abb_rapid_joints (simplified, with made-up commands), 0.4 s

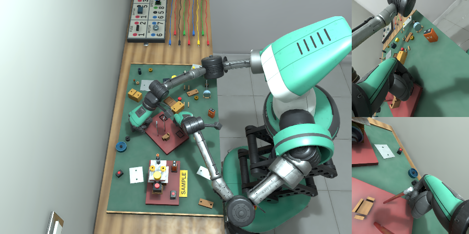R joints 82 11 -55 72 50 -74 14, 661 33 28, 1 0 -100, 83 56 1, 0, tips 21 43 81, 19 40 122, 6 43 74, -10 40 66, -22 39 59. L joints 72 40 -54 115 78 -74 -23, 479 23 29, 17 1 -98, -11 99 -1, 0, tips 21 -43 81, 18 -44 123, 6 -43 75, -10 -40 66, -22 -39 59. Torso joints 163. Base. Camera 496 733 1157, 1 -57 -82, -100 -2 0
T_ROB_R: MoveAbsJ [82.3,11.4,-54.7,71.9,49.8,-74.1,13.6], v10, fine, tool0;
T_ROB_R: g_MoveTo 0.0;
T_ROB_R: Set_thumb [20.6,43.0,80.6];
T_ROB_R: Set_index [18.6,40.1,121.6];
T_ROB_R: Set_middle [6.3,43.4,74.1];
T_ROB_R: Set_ring [-10.3,40.4,66.1];
T_ROB_R: Set_little [-22.2,39.1,59.4];
T_ROB_L: MoveAbsJ [72.4,39.6,-53.6,114.9,78.2,-74.5,-22.5], v10, fine, tool0;
T_ROB_L: g_MoveTo 0.0;
T_ROB_L: Set_thumb [20.9,-43.5,80.5];
T_ROB_L: Set_index [17.8,-44.1,123.2];
T_ROB_L: Set_middle [6.0,-43.4,74.5];
T_ROB_L: Set_ring [-9.9,-40.0,66.1];
T_ROB_L: Set_little [-22.2,-39.0,59.3];
Set_torso [162.7];
Set_base [0.0,0.0,0.0];

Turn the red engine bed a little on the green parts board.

T_ROB_R: MoveAbsJ [82.0,12.0,-54.9,73.5,48.1,-75.0,17.1], v20, fine, tool0;
T_ROB_R: Set_thumb [21.4,44.5,79.9];
T_ROB_R: Set_index [20.1,32.5,118.0];
T_ROB_R: Set_ring [-10.3,40.4,66.0];
T_ROB_R: Set_little [-21.6,38.3,60.2];
T_ROB_L: MoveAbsJ [72.3,40.2,-53.1,114.2,80.3,-74.9,-26.5], v20, fine, tool0;
T_ROB_L: Set_thumb [21.4,-44.1,79.9];
T_ROB_L: Set_index [15.8,-49.1,124.2];
T_ROB_L: Set_ring [-10.0,-40.0,66.0];
T_ROB_L: Set_little [-22.2,-39.0,59.2];
Set_base [-0.1,0.0,0.0];
